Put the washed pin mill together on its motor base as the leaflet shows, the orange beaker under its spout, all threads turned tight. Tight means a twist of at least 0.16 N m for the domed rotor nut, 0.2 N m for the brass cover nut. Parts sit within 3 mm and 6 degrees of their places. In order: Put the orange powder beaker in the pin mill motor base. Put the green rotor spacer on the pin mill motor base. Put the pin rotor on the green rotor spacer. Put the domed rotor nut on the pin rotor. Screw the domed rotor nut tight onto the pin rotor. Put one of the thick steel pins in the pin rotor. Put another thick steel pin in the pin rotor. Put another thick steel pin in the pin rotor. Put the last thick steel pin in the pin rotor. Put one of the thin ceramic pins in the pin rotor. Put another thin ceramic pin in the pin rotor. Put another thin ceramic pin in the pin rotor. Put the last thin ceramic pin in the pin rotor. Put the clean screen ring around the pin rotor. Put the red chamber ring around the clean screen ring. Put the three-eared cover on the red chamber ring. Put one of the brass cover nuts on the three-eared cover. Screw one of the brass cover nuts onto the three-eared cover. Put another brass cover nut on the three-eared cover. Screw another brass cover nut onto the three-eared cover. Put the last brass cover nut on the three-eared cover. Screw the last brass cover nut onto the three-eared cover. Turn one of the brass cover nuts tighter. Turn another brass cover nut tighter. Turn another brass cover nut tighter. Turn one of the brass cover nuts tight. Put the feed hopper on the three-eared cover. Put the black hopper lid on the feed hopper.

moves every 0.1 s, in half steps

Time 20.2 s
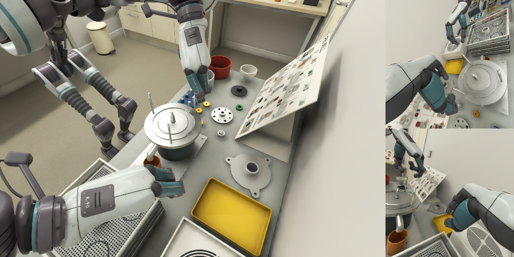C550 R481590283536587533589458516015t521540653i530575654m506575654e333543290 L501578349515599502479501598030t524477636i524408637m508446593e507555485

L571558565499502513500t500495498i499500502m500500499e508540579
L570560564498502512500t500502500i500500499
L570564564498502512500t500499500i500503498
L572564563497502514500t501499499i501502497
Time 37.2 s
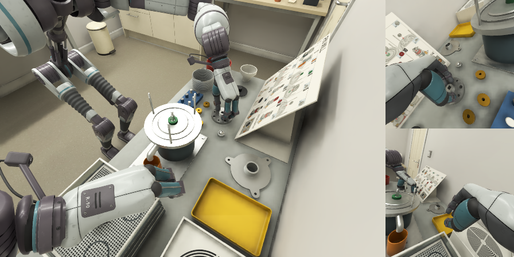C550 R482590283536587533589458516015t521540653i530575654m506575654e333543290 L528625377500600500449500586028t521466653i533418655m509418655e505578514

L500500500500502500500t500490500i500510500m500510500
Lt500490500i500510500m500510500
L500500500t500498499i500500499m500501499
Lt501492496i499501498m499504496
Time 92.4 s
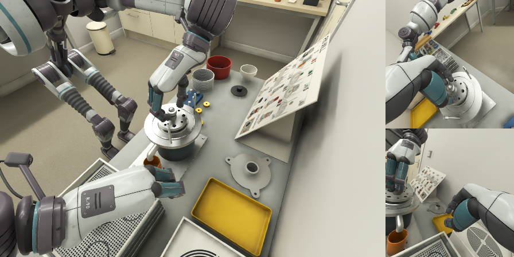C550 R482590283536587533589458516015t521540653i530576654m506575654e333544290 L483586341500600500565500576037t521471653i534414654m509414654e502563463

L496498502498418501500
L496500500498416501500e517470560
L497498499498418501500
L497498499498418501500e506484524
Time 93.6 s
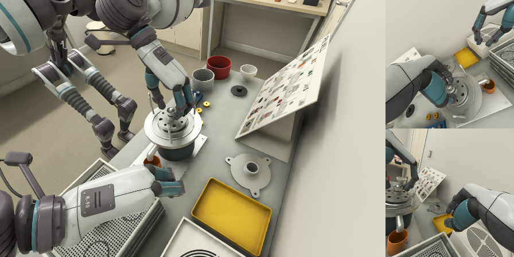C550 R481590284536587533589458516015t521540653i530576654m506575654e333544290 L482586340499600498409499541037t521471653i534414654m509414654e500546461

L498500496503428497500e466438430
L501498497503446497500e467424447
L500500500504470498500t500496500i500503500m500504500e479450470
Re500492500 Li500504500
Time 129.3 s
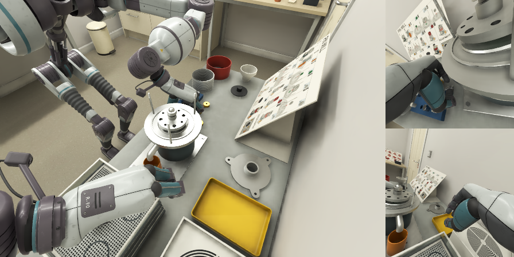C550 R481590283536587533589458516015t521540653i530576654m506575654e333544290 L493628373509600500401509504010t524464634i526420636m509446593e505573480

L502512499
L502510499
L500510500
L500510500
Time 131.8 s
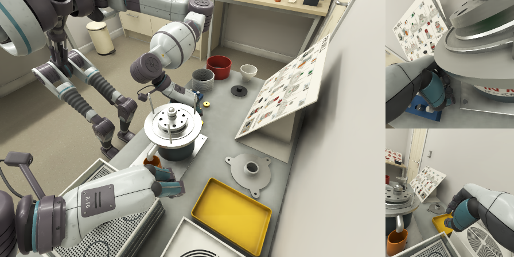C550 R482590283536587533589458516015t521540653i530576654m506575654e333544290 L493633373509600500401509506002t524459633i527427636m509446593e505575481

Lt500497500i501506500
Lt500500499i500501499
Lt500498498i500502498m500500498
L500502500t501496498i501504497m500501496
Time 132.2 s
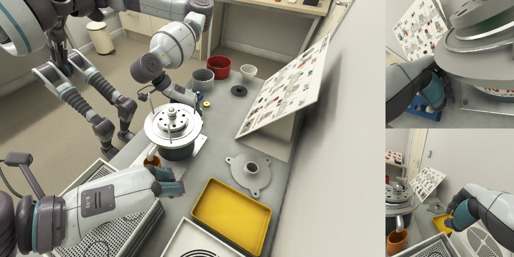C550 R482590283536587533589458516015t521540653i530576654m506575654e333544290 L493633372509600500401509506000t524458633i527429636m509446592e505575481

hold
Lt501495499i501505498m500500496
Lm500500496
Li500504499m500500496
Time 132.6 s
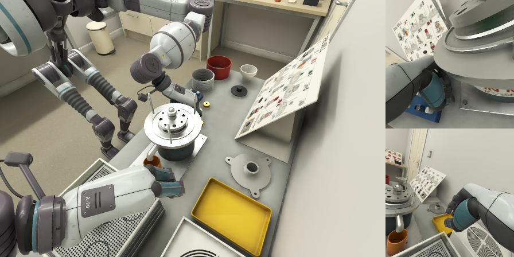C550 R481590283536587533589458516015t521540653i530576654m506575654e333544290 L493633372509600500401509506000t525456633i528431635m509446588e505575481

L500494500m500500496
L500488500t500498499i500502499m500500496
L500486500i500502499m500499497
L501486502m500499499
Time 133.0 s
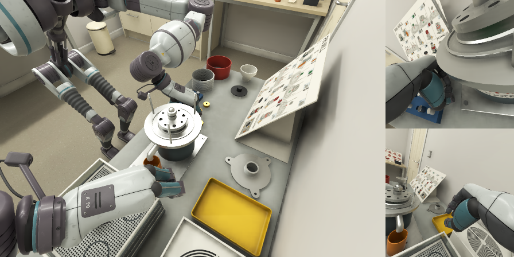C550 R482590283536587533589458516015t521540653i530576654m506575654e333544290 L493631372509600499401509506000t524456633i527431635m509446582e505574481

L501486502m500499501
L500484500
L500484500
L500486500
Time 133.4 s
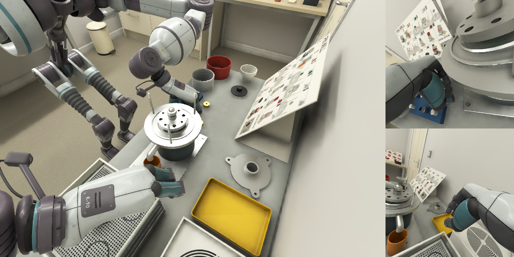C550 R482590283536587533589458516015t521540653i530576654m506575654e333544290 L493629373509600500401509506000t524456633i527431635m509445583e505573481

L500492500
hold
hold
L512486503500504500500
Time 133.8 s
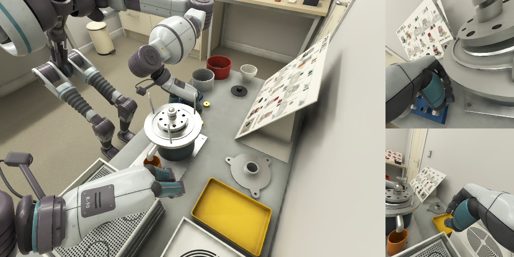C550 R481590283536587533589458516015t521540653i530576654m506575654e333544290 L493627373509600500401509507000t524456633i527431635m509445583e505573481

L529472507500508500500e507474527
L554460503500518500500e511464545
L571458494500528500500e510462550
L588470482500534500500e508472551
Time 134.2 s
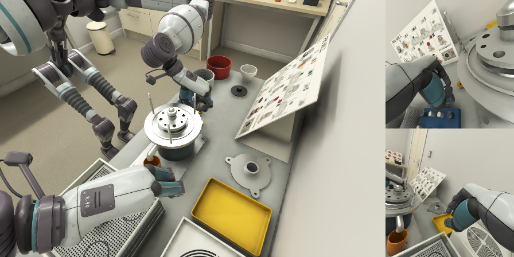C550 R481590284536587533589458516015t521540653i530576654m506575654e333544290 L505619372509600499403509521000t524456633i527431635m509445583e507566488

L595488473498536501500t500497499i500503499e505484548
L595516473498536501500i501504498m500500499e502502540
L585536479497534499500t501496499m500499498e501514532
L562550487497526499500i501505498m500499497e500524526
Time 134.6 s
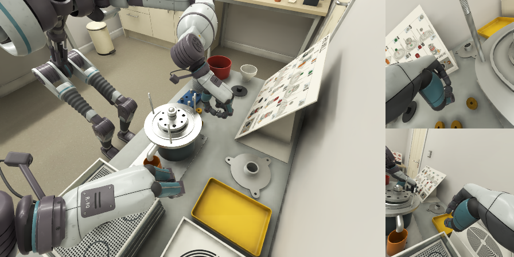C550 R481590283536587533589458516015t521540653i530576654m506575654e333544290 L524623367508600497411509544000t525455633i528431636m509444581e507565495

L539550494497518499500t501495498i501505497e499526518
L516542497m500500498e498522512
L504530500i501506497
L498516501i501505497
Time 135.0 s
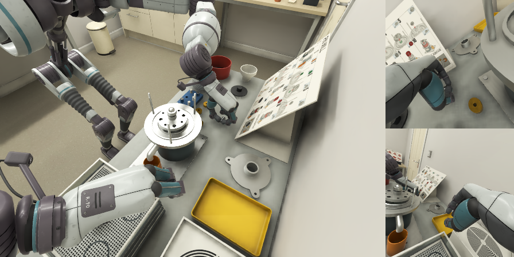C550 R482590283536587533589458516015t521540653i530576654m506575654e333544290 L527630366508600496413509549000t525455633i528432636m509444579e507569498

Lt500497499i500504498
Lt500498500i500503499m500500502
Lm500501503
Lt500498499m500501503
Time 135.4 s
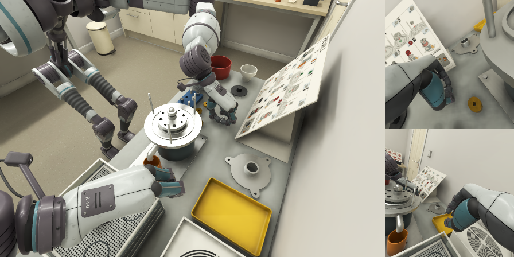C550 R482590283536587533589458516015t521540653i530576654m506575654e333544290 L527631367508600496413510549000t524455633i527432636m509445581e507570498

L499502498m500501503
hold
L500504500
L500506500
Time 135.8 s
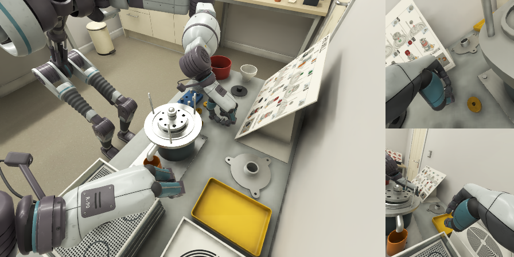C550 R481590283536587533589458516015t521540653i530576654m506575654e333544290 L527632366508600496413510549000t524455633i527432636m509446583e507570498

L500508500
L500508500
L500508500
L500500500
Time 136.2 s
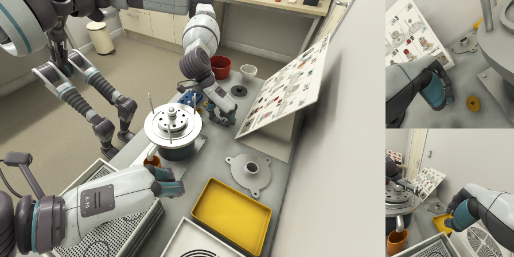C550 R481590283536587533589458516015t521540653i530576654m506575654e333544290 L527633366508600496413510549000t524455633i527432636m509446584e507571498

hold
Li501503498
hold
hold
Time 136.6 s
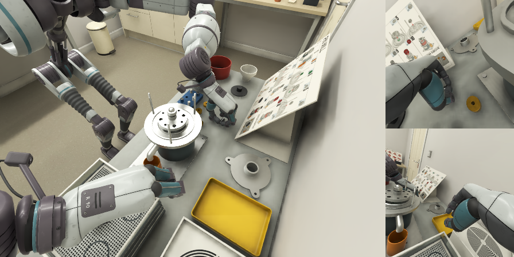C550 R482590283536587533589458516015t521540653i530576654m506575654e333544290 L527632366508600496413510549000t524456633i528432636m509446584e507571498

hold
L502500499500504500500
Lt500499500i500501500
Lt500501500i500499500
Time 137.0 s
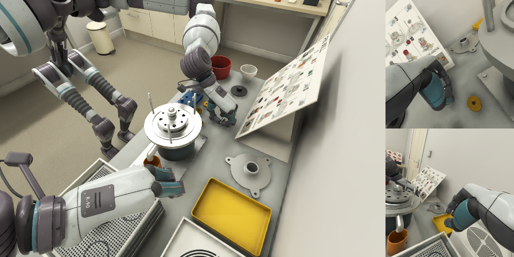C550 R481590283536587533589458516015t521540653i530576654m506575654e333544290 L527632366508600495414510551000t524456633i528432636m509446584e507571498

L498500501500498500500
L500498500t500501500i500499500
L500498500500502500500t500502500i500498500
L500498500500504500500t500504500i499497500
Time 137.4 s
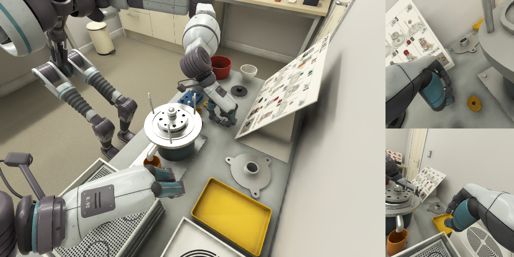C550 R481590283536587533589458516015t521540653i530576654m506575654e333544290 L527632366508600496414510550000t524457633i528430636m509446584e507571498

Lt500507500i499492500m500500503
Lt500509501i498489499m500500506
Lm500500507
Lt500503500m500500505
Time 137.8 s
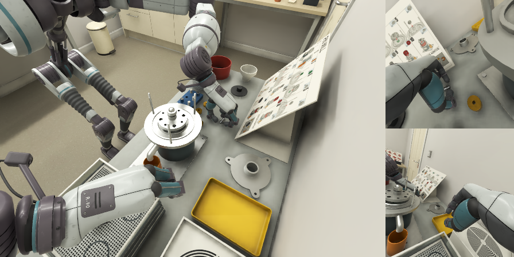C550 R481590283536587533589458516015t521540653i530576654m506575654e333544290 L527632366508600495415510551013t524466634i526419635m509446589e507571498

Lt500500499m500500503
L500494500
L498482501
L499470503498500501500m500500501
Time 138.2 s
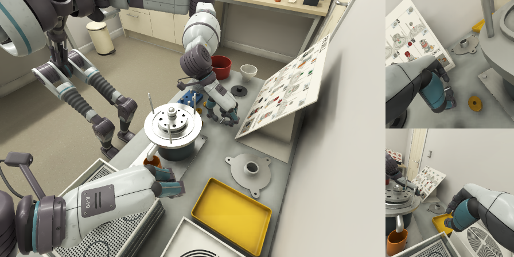C550 R482590283536587533589458516015t521540653i530576654m506575654e333544290 L527630367508600495415510551013t524466633i526418635m509446592e507570499

L501460506495500504500
L507458512491502510500e502484530
L516466522484504518500e499492555
L521476530477506523500e496504573
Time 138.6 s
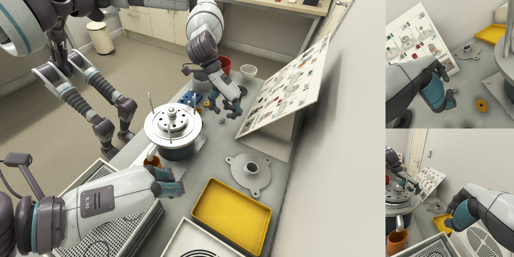C550 R481590283536587533589458516015t521540653i530576654m506575654e333544290 L528622369499599487415507552013t524466633i526418635m509446593e507568505

L525482533476506525500
L526486530477506523500
L522488527478506520500
L516490523483504516500
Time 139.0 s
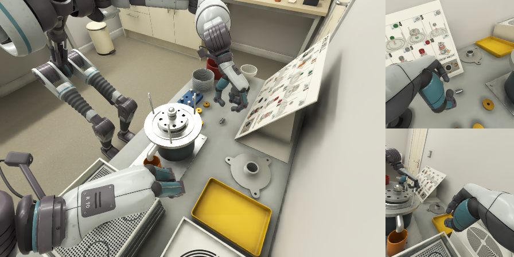C550 R482590283536587533589458516015t521540653i530576654m506575654e333544290 L532619375483594472417502555013t524466633i526418635m509446593e506570519

L514490518488502512500
L511492511492502508500
hold
L503500501
